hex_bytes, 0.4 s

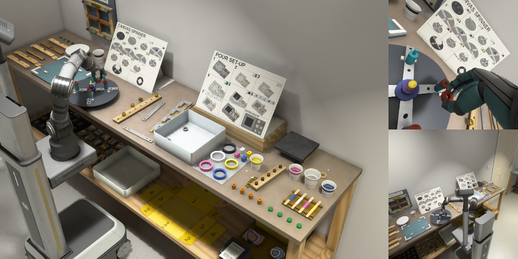R -519 1265 2086, 0 100 -1, 68 1 73, 17, tips 13 23 104, 21 53 106, 5 53 105. Base. Camera 2248, 0 61 79, 100 1 0

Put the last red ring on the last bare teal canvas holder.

C2A9947F28007FC5BCF85800800800800800800800800800800800800
